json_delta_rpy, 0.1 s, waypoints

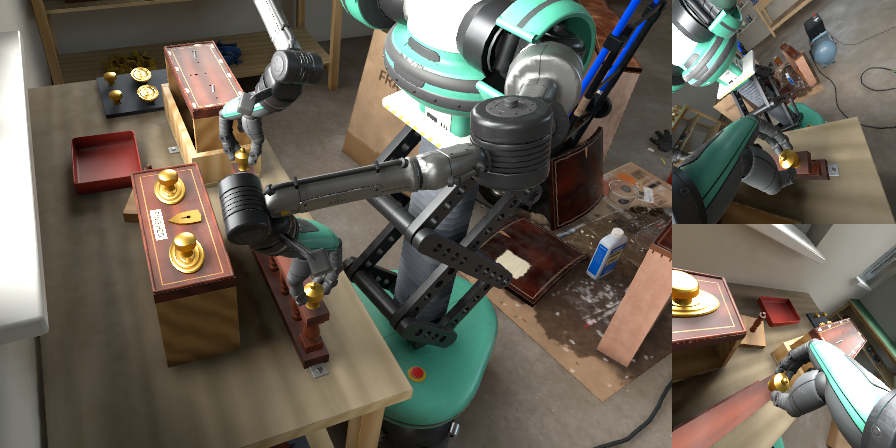R 443 -62 141, 0 0 -100, 40 -92 0, 21, tips 15 26 124, 24 63 127, 6 62 125, -10 40 63, -21 39 57. L 507 281 139, 0 0 -100, 97 24 0, 21, tips 14 -25 124, 24 -63 125, 6 -61 125, -10 -40 63, -21 -39 57. Camera 838 775 773, -45 -61 -65, -83 55 6

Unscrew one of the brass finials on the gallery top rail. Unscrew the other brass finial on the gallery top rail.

{"right": {"position": {"x": 0.2, "y": 1.3, "z": 0.2}, "rotation": {"roll": 0.0, "pitch": 0.0, "yaw": 16.0}, "grip": 0.06, "thumb": {"thumb_x": 2.8, "thumb_y": 21.5, "thumb_z": -6.6}, "index": {"index_x": -2.9, "index_y": -16.9, "index_z": -6.0}, "middle": {"middle_x": -0.2, "middle_y": -9.1, "middle_z": -4.1}, "ring": {"ring_x": 0.0, "ring_y": 0.0, "ring_z": -2.4}, "little": {"little_x": 0.5, "little_y": 1.0, "little_z": -2.5}}, "left": {"position": {"x": -0.6, "y": 3.0, "z": -1.3}, "rotation": {"roll": -0.5, "pitch": -0.1, "yaw": 16.1}, "grip": 0.07, "thumb": {"thumb_x": 2.7, "thumb_y": -13.6, "thumb_z": -3.8}, "index": {"index_x": -1.1, "index_y": 8.2, "index_z": -2.6}, "middle": {"middle_x": -0.9, "middle_y": 6.4, "middle_z": -3.4}, "ring": {"ring_x": 0.0, "ring_y": 0.0, "ring_z": -1.8}, "little": {"little_x": 0.9, "little_y": -0.7, "little_z": -2.0}}}
